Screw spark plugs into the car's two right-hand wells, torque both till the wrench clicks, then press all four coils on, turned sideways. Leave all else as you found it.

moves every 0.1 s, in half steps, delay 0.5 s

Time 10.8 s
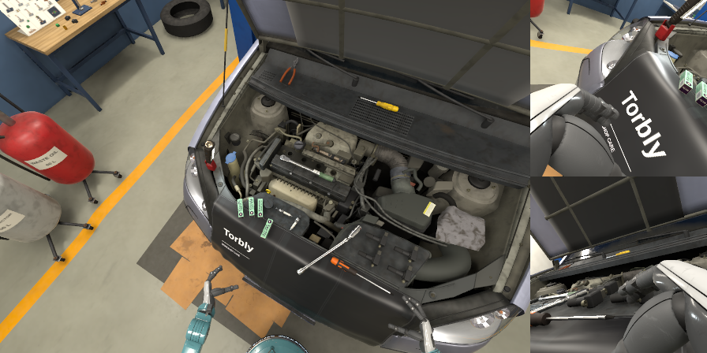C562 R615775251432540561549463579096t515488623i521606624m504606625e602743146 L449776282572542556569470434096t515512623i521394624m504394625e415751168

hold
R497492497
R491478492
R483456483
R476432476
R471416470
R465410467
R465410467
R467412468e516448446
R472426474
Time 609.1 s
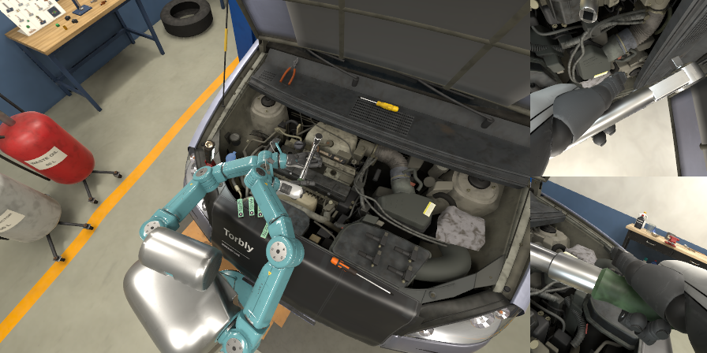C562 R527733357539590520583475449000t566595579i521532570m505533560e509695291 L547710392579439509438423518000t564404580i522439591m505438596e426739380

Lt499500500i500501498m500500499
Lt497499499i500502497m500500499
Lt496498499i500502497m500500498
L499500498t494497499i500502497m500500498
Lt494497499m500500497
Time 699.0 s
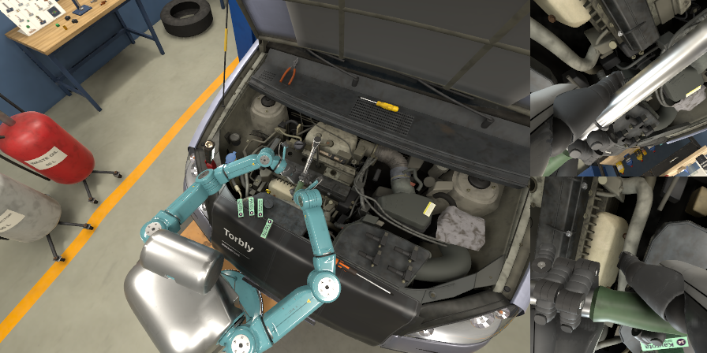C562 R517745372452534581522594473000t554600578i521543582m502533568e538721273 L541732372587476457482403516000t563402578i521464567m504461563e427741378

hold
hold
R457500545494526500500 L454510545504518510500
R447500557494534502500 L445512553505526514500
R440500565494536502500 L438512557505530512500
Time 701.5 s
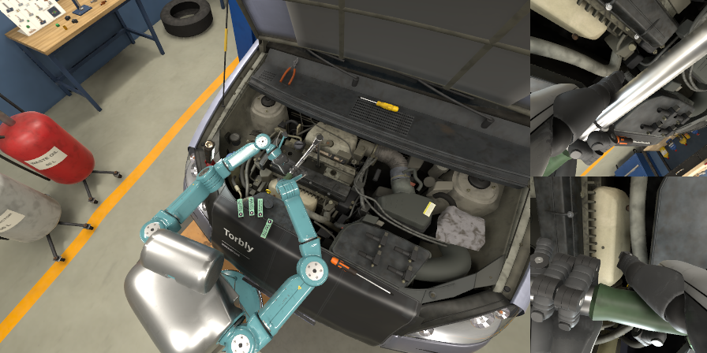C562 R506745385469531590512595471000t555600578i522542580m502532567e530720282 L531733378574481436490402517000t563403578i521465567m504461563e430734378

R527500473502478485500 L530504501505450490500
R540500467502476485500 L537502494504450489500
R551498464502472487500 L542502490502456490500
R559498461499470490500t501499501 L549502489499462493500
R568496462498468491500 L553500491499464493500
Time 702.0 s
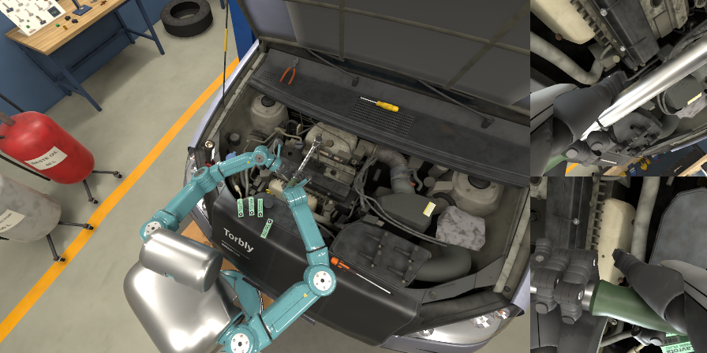C562 R510746378457531585522595477000t563597579i522542579m503532567e536722275 L537734375590479461481402508000t565404579i522465566m505463558e422742381

R568496465498468491500 L553500494499464493500
R569494469498468491500 L551500498499464493500
R563494474498470491500 L547500499499466496500
R538494486 L528502502500478497500
R512494495502496496500
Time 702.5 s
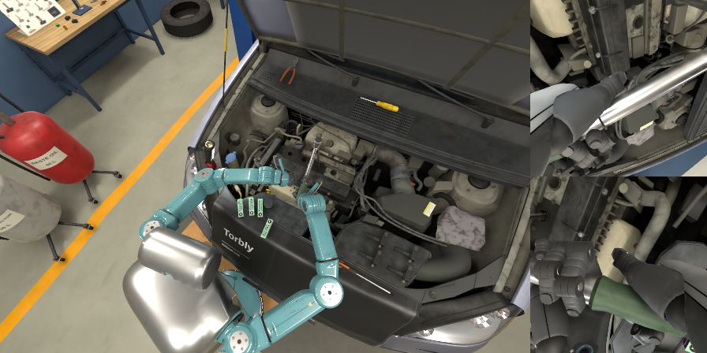C562 R521747368440533572535593486000t563596579i522543579m504532567e542724266 L549733374596472498472404497000t565404580i522465564m506464554e428741377

hold
L498502504502496499500
L500504503
hold
hold
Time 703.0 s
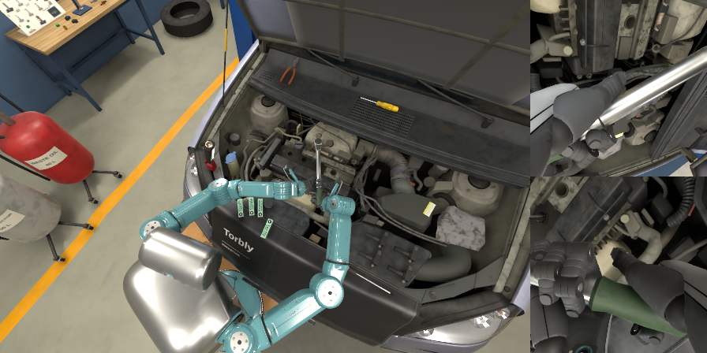C562 R536747360425538554542591495000t564596579i522543579m504532567e541723267 L561733373592469523470405491000t565404580i522465564m505464554e442742365

R477496507500512500500 L479506503501512502500e473500529
R454498511498522501500 L460510503500528503500
R447500515497528503500 L453510504500536506500
R451498517497530505500 L454510505500538506500
R450498522497532505500 L452510512500538506500
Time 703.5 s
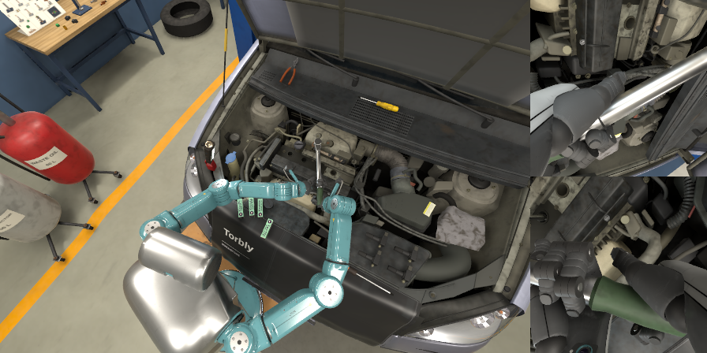C562 R536747360424538553542591495000t564596579i522543579m504532567e541723267 L561732373592469524470405491000t565404580i522465564m506464554e443742365

R447498528495534504500e497488505 L449510518501540507500
R445498532495536504500e494484511 L446510523501542507500
R442498534494538502500 L443510526501542507500
R439498540493540504500 L440510531501544507500
R439498546494542502500 L435510535501544507500
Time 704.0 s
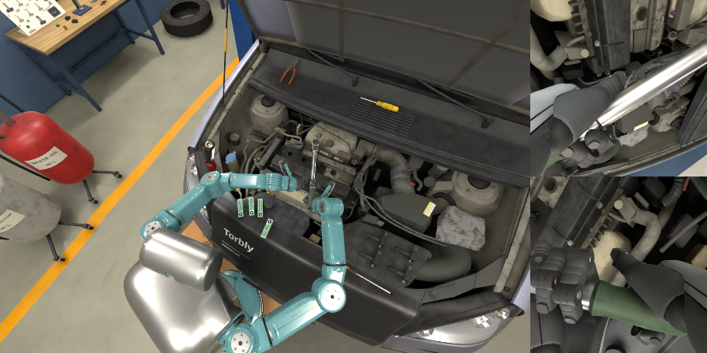C562 R528748362432536564536592487000t564595580i522542580m503532567e542724265 L554734370596473500473404500000t565404579i522465563m504463556e433741374

R439498548493542501500t499501500 L436510540500542506500
R440498550493540498500t495503499 L441508541501536504500
R447498546 L449508542
R456498541495524494500
Rt497501499 L465510539502514506500
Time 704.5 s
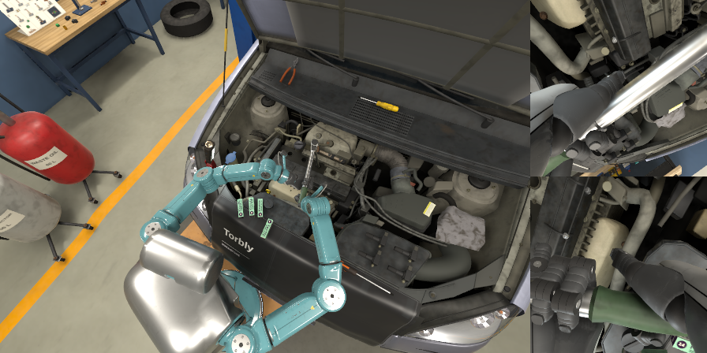C562 R520749366442533575527594479000t564595580i521541581m502532567e542724266 L545735369593477472478403509000t564403579i521465565m504461561e425739380

Rt497501499
Rt496501499
hold
Rt497501500i501500490
hold
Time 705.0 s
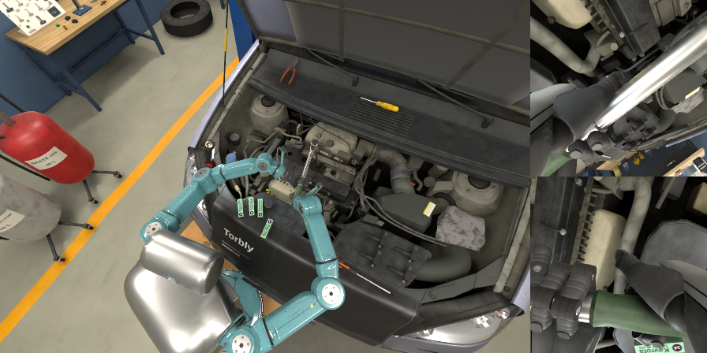C562 R517749368450531581522595477000t560598579i521540582m501531567e541723267 L541735369588476460479403512000t563402578i521465567m504461563e423741380

R461498537 L462508541
R452500545493526492500 L454510545505516509500
R441500554495532494500 L444510549506522510500
R436500561495534494500 L440508553506526510500
R438500562495536494500 L440508556505528509500
R438502562493536495500m504506489 L440508556504528507500
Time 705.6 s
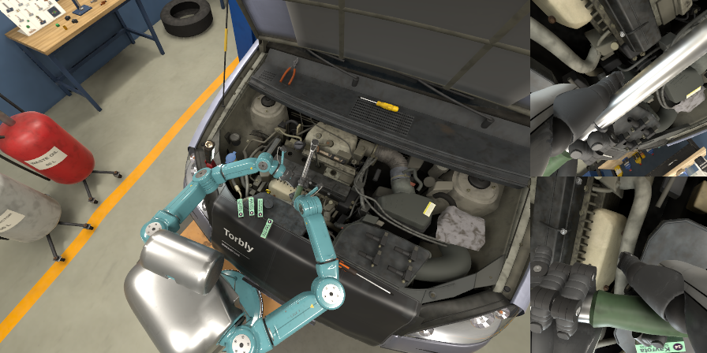C562 R517749368450531581521595477000t554600578i521540582m501531567e541724267 L541735369588476459479403513000t563402578i521465567m504461564e423741380

R439502561493534495500 L440508556504526507500
R450502555493530495500i501500490 L447508552504522505500
Rm504506489
hold
hold
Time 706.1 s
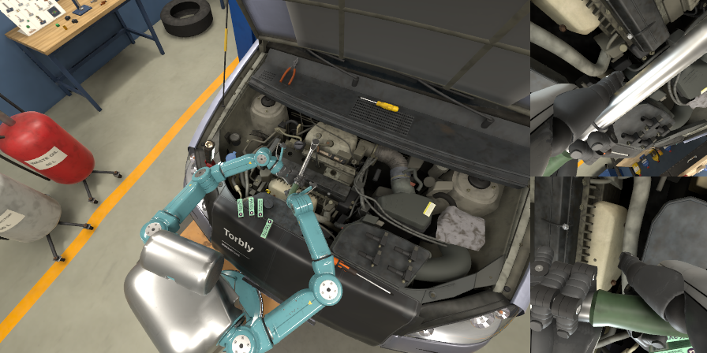C562 R512748373458528586517596477000t554600578i521540582m501531567e539723270 L536735370584480449485402513000t563402578i521465567m504461564e423740381

hold
R457502548492528497500 L453508546504518507500
R451502556492536499500 L444508552504524507500
R448502562492538499500 L441508554504526507500
R451502559492536499500 L444510554505524506500
Ri501500490m504506489
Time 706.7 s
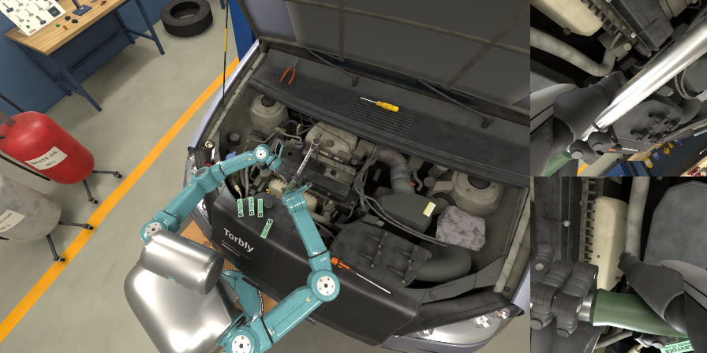C562 R509748376462528589516596477000t554600578i521540581m501531567e537723273 L534735371580480443485402514000t563402578i521464568m504461564e423740381

R464504544 L457510545
L459510544
hold
hold
R460502548492532499500 L453510549504516507500
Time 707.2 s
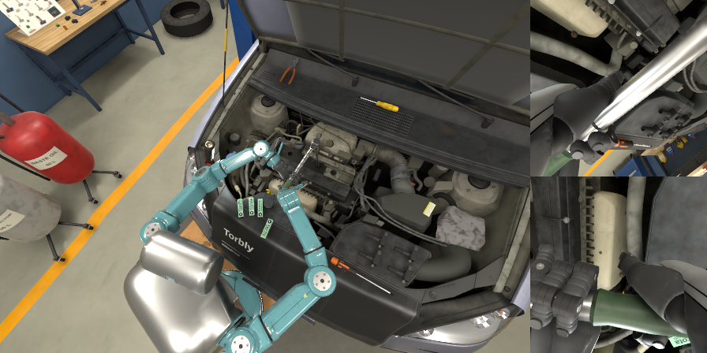C562 R506748379469527591513596476000t554600578i521540581m501531566e535722276 L530735373574482436488402514000t562402578i521465568m504461565e425737380

R455502558493536501500 L445510553504520510500
R451502562493538501500 L442512556505522509500
R454504559493538501500 L444512554504522507500
R467506547 L453512549
Rt502499500 L460512543504512505500
hold
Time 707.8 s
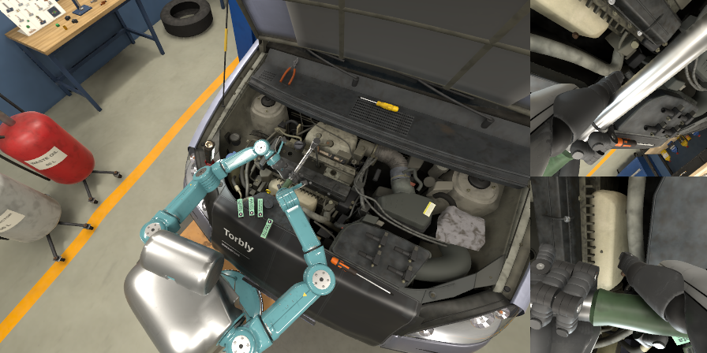C562 R506748380472526592512596476000t554600578i521540581m501531566e534721277 L529735373573483434489402514000t562402578i521465568m504461565e426736380

L459510541
hold
hold
R467504542492528499500 L456510544504510505500
R464504544492530499500 L453510546502512506500
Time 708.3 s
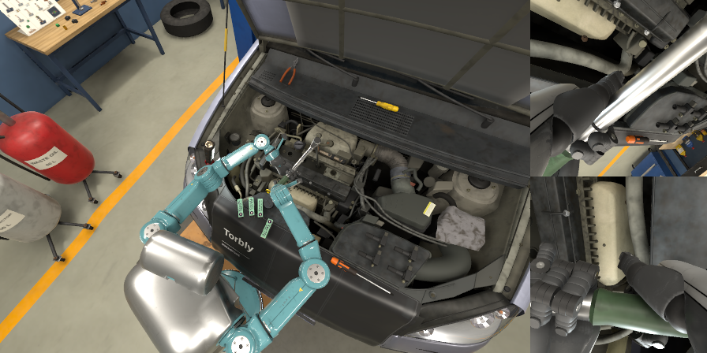C562 R503748385478525594509597476000t554600578i521540580m501530566e531721282 L526735376567485428492401514000t563402578i521465568m504461565e428733379

R464504547493532501500i501500490 L451510548502514506500
R463504549491532502500 L450512549504514505500
L452512545504514505500
L453512544
R466506537492528499500
R465506539
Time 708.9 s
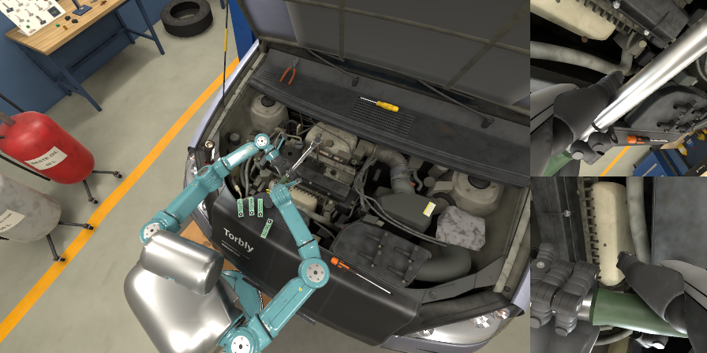C562 R503748385479525594510597476000t556599578i521540580m501530566e530720282 L526735376566485427493401514000t562402578i521465568m504461565e429732378

Rt499501500
hold
hold
R474506522492518494500 L468512533504494502500
R484506509493508492500 L481512524506480500500
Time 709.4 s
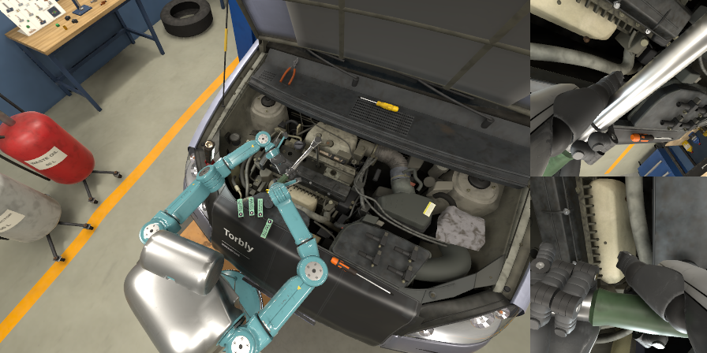C562 R502747387481525595507597476000t556599578i520539580m501530566e529720283 L525735377564485425494401515000t562402578i521465568m504461565e432730377

R492504499492502491500 L492512518504472499500
R505500488495498491500t502499500 L503508513503466497500
R510498484496492490500t505498501 L512506511503460495500
R499498493494490490500t507497501 L506502516502456490500
R502498493492488488500t508496501 L509500516501454489500
R514496488494486487500 L516500512501454489500
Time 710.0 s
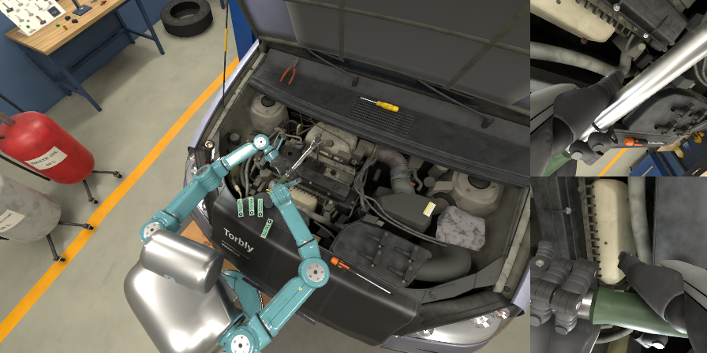C562 R502748385476525594511597478000t555600578i521540579m502530566e531721281 L527736376570485431491401513000t563403578i521465567m504462563e426734380

R521496484494484484500 L522500510501454489500
R528494481495480483500 L528498505501454486500
R538494477498478486500 L534498499499458487500
R541494477496480490500t500500501 L534500497499468493500
R535494482496484493500 L527502498499478496500
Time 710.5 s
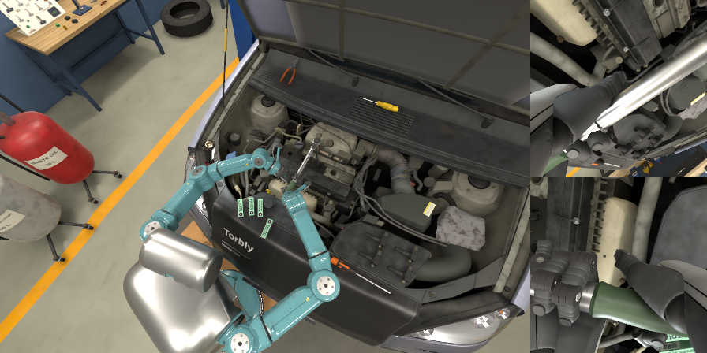C562 R510749375457526586523596482000t561597579i521541579m503530566e539723271 L536736373589480460481402506000t564404579i522465566m505463559e419740382

L513502499
R506494498499498496500 L503504500500494497500
hold
L498504501
hold
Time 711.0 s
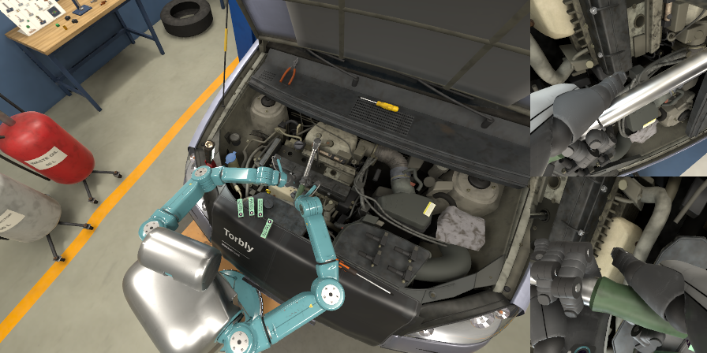C562 R518749368442532575535593487000t565596579i521542578m504531566e542724265 L546734373596472494472404497000t564404580i522465564m506464554e424739380

hold
R479498513498512501500 L478508506500512503500
R460498524498522504500 L461510510499528508500
R453498531498528507500e489486523 L452510515499536508500
R455498531499530508500e487484525 L454512517498538510500
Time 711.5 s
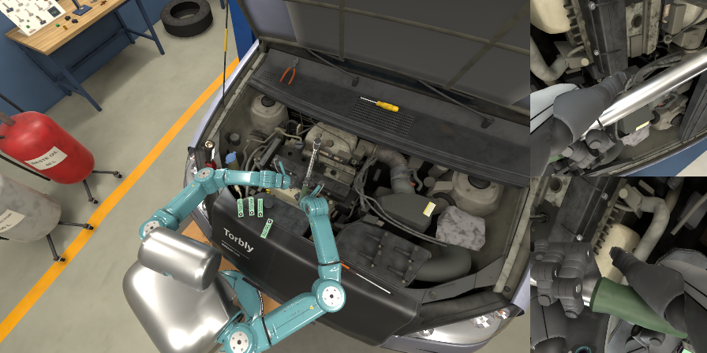C562 R521748367440533573537592488000t566595579i521542579m504531567e543724264 L548734373596471498471404496000t564404580i522465564m506464554e427740378

R457498535498532510500 L453512522499540511500
R453498541498534510500 L449510526499542511500
R453500544495538510500 L444510530501544510500
R451500548494540508500 L441510536499544508500
R451500551492540507500 L441510541498542510500
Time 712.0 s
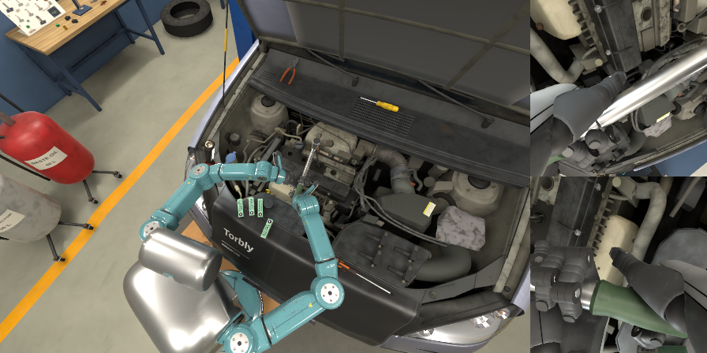C562 R515749370449531580531594483000t566595579i521541579m503531566e541723266 L543735372595476479476403502000t565404580i522465564m505463556e422737382

R454502551491540505500 L442510543498538507500
R462502544491534502500 L451510541500528506500
R468504539
hold
R504502505496514501500
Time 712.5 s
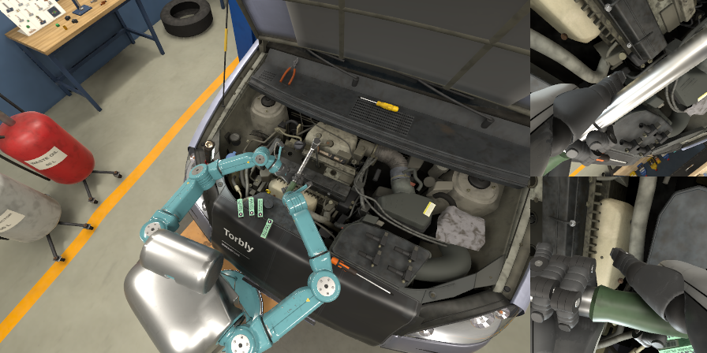C562 R509748376462527588519596479000t564596580i520540580m502530566e538722272 L535735372585483450485402509000t564403579i521465566m504461561e421737382

hold
R497502508
hold
hold
R507502496497504497500 L496508517500486500500
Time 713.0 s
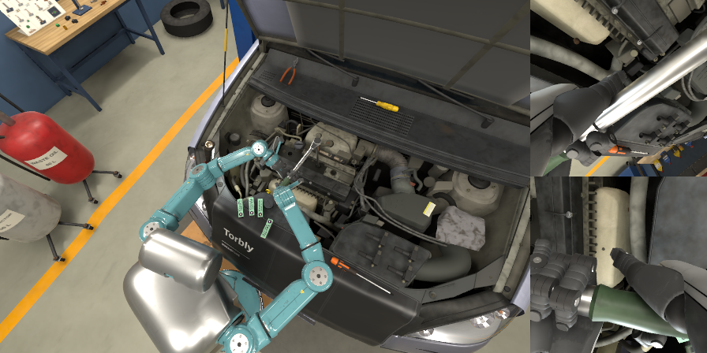C562 R504748382470527591515596476000t564596580i521540579m502530566e534720278 L530736375578484440489401511000t565404579i521466565m504462560e422736382

R518500484499492493500 L514508509502466496500
R527500473499482487500i501499491 L525506505504452489500
R535500467498476483500 L533504501502446485500
R546498462498472486500 L539502495500448484500e497496503
R555496457498470486500 L546500489501452486500e522496492
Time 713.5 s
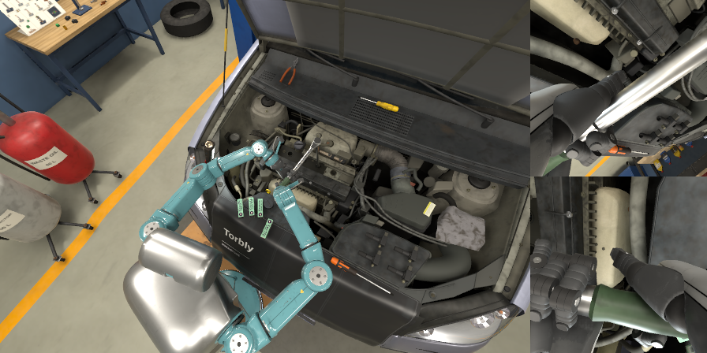C562 R504748382470527591516596476000t564596580i521540579m502530566e534720278 L530736375579484440488401511000t565404579i521466565m504462560e422736382

R561494457498470489500 L549500486499458487500
R556492461498470491500 L545500487498464491500
R556492467496472493500 L544500493496468493500
R557490471496474493500 L547500496498468494500
R550492478498478494500 L540502497499472496500
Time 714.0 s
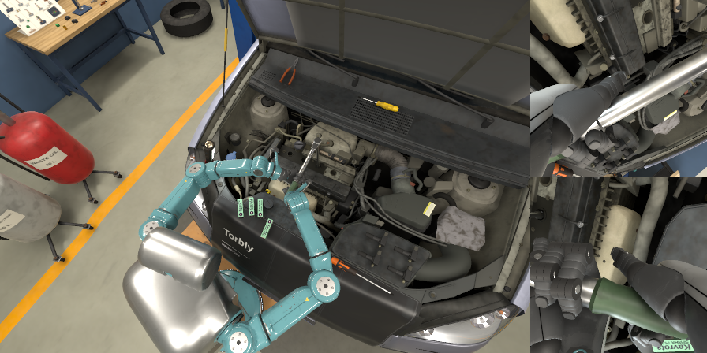C562 R512749374452531582530594483000t564596579i522541578m503531567e539722270 L540735374595476479475403500000t565404580i522465564m505463554e418736384

R534492484499484496500 L527504500499480496500
R517494493499492496500 L514504501499486496500
R506494498
hold
hold
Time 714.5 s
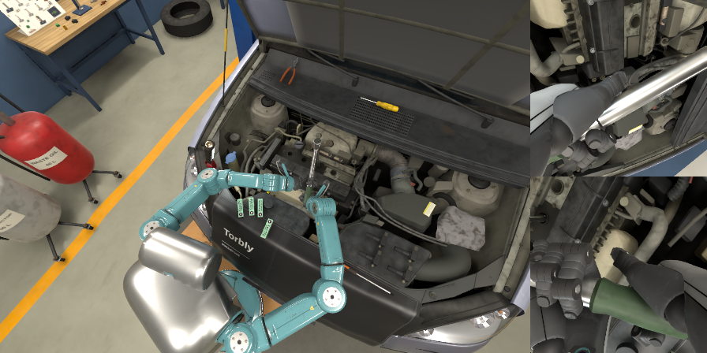C562 R527748364434535566539592490000t564596579i522541578m503531567e543723263 L553733373595471507471405494000t565404580i522465564m506464554e431738376

R486498505502508499500 L487508503503508500500
R472498511500514500500 L476510503501516502500
R468498512498518501500 L470510505500518503500
R471496512498518501500 L471508507500518503500
R479498510500512500500 L480508507501512502500
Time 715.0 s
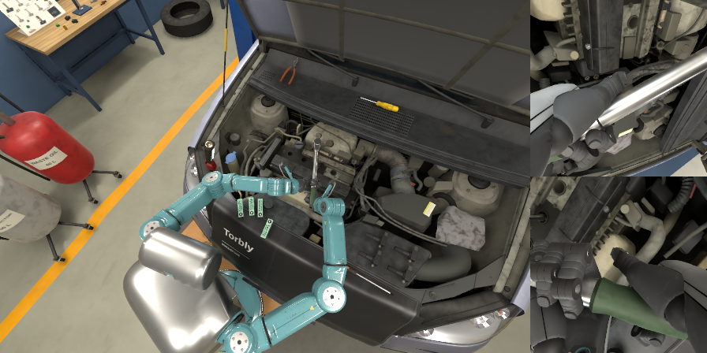C562 R530748362430536562540591492000t564596579i522541578m503531567e543723264 L556733373594470514470405493000t565404580i522465564m506464554e436739372

hold
hold
R491496508 L491506511
hold
hold
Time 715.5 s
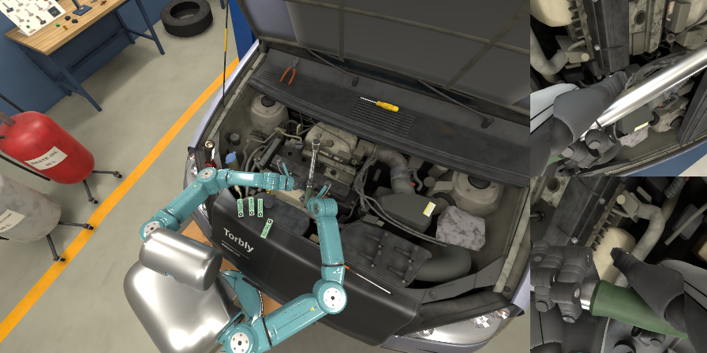C562 R525748364435534568536592488000t564596579i521541579m503531567e543723263 L551733371596472501472404498000t565404580i522465564m505463555e430737377

R482498513497512500500 L482508510501510504500
R475498517498518501500 L474510512500518506500
R470498521498522501500 L469510514501522504500e470484521
R470498521496522501500 L471510515501522504500
R476498518497518500500 L475508517
R482498516
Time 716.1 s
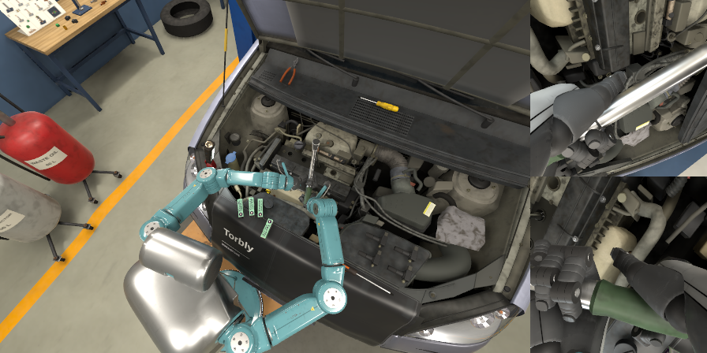C562 R525748364434533568536593489000t564596579i521541579m503531567e543724263 L551733371596472500472404498000t565404580i522465564m505463555e429737378

L485508516501506502500
hold
hold
hold
R477498520494520500500 L475508520500514503500
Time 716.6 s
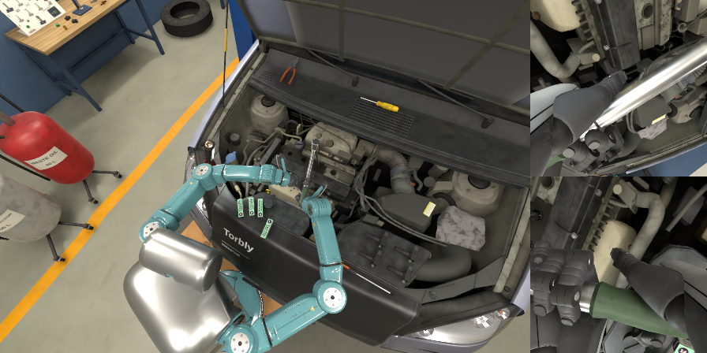C562 R522748365439531573532594486000t564596580i521541579m503531567e543724264 L548734371596475488475403502000t565404579i522465564m504462557e425734380

R469498525494526502500 L466510519500522506500
R464500529494528502500 L463510522501524507500
R466500527496526501500 L463510522501524507500
R470500526494524500500 L467510523500520506500
hold
hold
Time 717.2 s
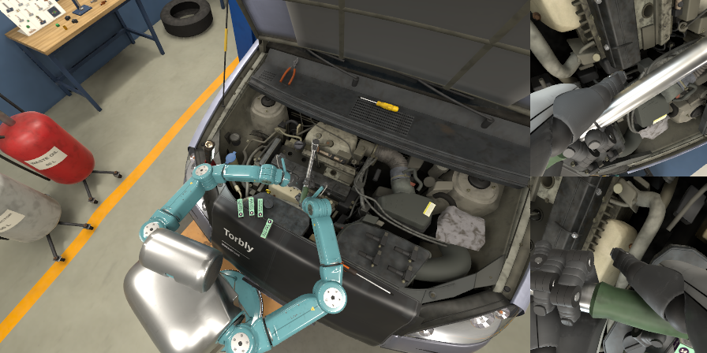C562 R521748366439531573531594486000t564596580i521541579m502531566e543724264 L548734371596476486476403503000t565404579i522465564m504462557e425734381

hold
R471500528494524500500 L467510526500516506500
R462500533493530501500 L458510528500524506500
R459500536493532501500e484474530 L455510531500528506500
R461500537492532499500e482474531 L455510531500528506500
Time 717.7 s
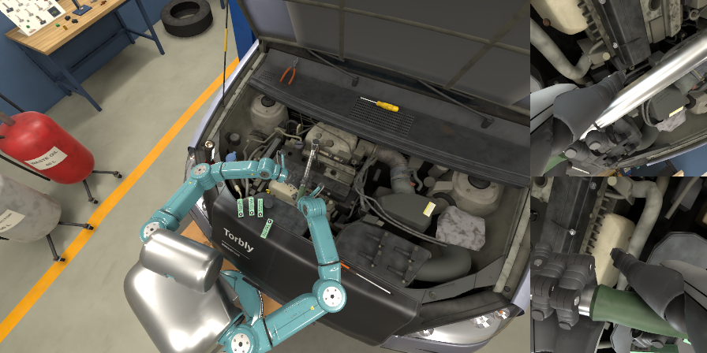C562 R519748367444529577527595484000t564596580i521540579m502531566e542724265 L545735370594479475479402506000t564404579i522465565m504462559e423735381

R467502535492528499500e484478530 L461510531
R470502532
hold
hold
hold
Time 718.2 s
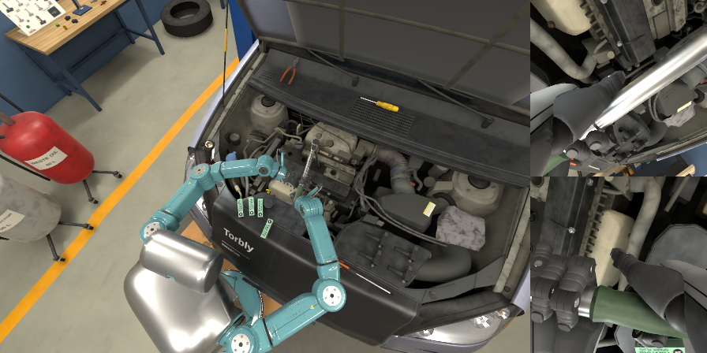C562 R517748369447528580524595482000t564596580i521540580m502530566e542723265 L543735370592480467481402508000t564403579i521465565m504461560e423736382

hold
L480508520498506501500
R502498506493510498500 L488508516498502501500
R523496493495496497500 L510506515500482500500
R544490480496482493500 L535502512500462497500
